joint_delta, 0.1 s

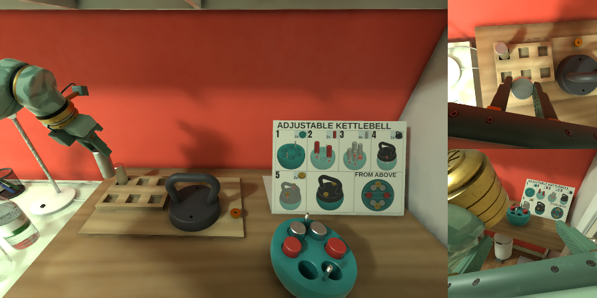R joints -42 -2 112 138 -63 121 -114, 108 -346 282, 80 57 -19, 59 -72 35, 110. L joints 99 90 -69 105 -124 103 -15, 475 514 229, 40 2 -92, 4 -100 0, 35. Torso joints 244. Base. Head 22 31. Camera 191 34 501, 79 32 -52, 37 -93 0

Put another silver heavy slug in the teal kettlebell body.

R500500499499499501498500 L509478527552518529479493 B500500500
